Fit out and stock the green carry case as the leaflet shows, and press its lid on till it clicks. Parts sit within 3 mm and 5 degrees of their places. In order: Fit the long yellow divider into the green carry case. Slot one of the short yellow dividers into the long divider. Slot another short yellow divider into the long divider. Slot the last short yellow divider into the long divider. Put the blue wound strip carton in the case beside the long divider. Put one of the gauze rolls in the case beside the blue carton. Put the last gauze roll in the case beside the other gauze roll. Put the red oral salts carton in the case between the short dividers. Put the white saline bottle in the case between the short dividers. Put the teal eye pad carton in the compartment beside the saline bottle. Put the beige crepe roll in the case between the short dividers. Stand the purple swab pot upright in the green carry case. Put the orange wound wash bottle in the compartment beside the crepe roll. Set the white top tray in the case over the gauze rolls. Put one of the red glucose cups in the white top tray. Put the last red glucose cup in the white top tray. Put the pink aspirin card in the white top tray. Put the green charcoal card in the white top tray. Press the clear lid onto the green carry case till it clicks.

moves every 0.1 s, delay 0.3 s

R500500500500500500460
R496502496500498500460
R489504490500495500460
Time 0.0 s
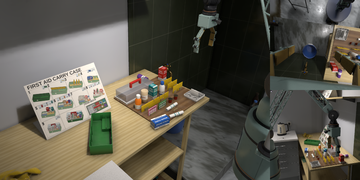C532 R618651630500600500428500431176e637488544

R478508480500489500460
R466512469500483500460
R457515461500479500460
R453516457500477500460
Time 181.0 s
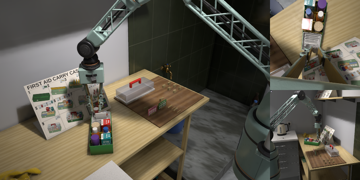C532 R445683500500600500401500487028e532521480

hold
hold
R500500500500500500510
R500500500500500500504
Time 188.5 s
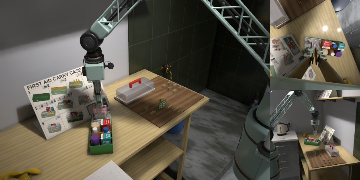C532 R453670489501600500513500401003e541509473

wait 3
R499503500501500498500
R498506500501500495500
R497510499501500493500
R498512499501500493500
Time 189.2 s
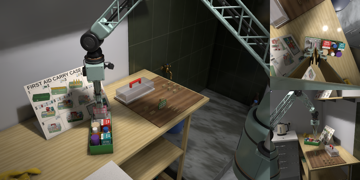C532 R453670489500600500513500401003e541509473

R499518500501500495500
R500522500
R500520500
R500512500
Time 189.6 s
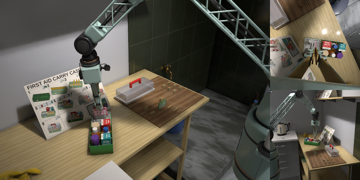C532 R452673489509600501513500401003e535516473

R499506500
R498502500500500501500
R500500500500500503500
R502500501499500504500
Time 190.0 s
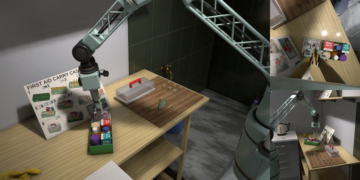C532 R452681489511599502513500401003e531521473

R503501501499500505500
R502502501499500505500
R503502500500500505500
R503501500500500505500
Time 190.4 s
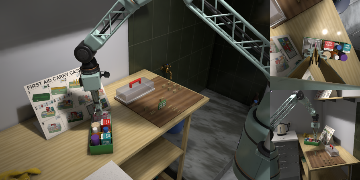C532 R452682489508600501513500401003e532519473

hold
hold
hold
R500500500500500499510
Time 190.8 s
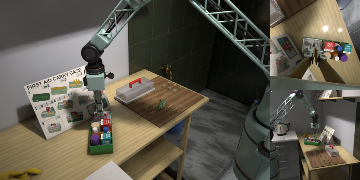C532 R453683489501600500513500401003e535516474

R500500500500500500506
hold
hold
R500496500
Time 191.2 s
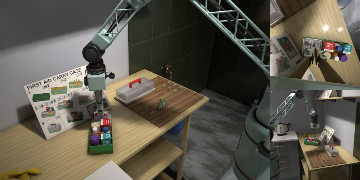C532 R453683489500600500513500401003e536515474

R500489500
R503483501500500500516
R508482504500499500500
R520487511500496500500
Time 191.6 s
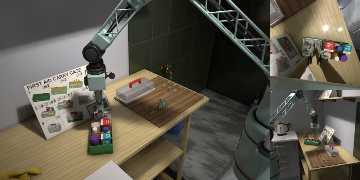C532 R453683489500600500513500401012e536515474

R536493520500492499500
R547499526499490499500
R553502529499490499500
R554504530500489499500
